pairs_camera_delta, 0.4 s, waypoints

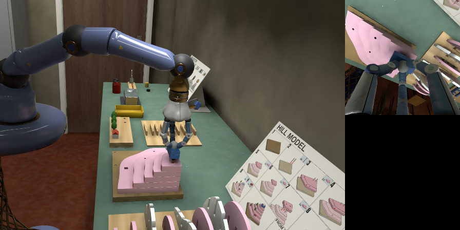R 4 90 964, -9 93 36, 20 37 -91, 18, tips 0 -16 146, 16 9 146, -14 8 146. Base. Camera 617, 9 -93 -36

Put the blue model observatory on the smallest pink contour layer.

position x=-2 y=+4 z=+4 grip=-14 thumb thumb_x=+0 thumb_y=+10 thumb_z=-5 index index_x=-13 index_y=-8 index_z=-7 middle middle_x=+12 middle_y=-7 middle_z=-6 | base forward=+0 left=+0 turn_left=+0.0
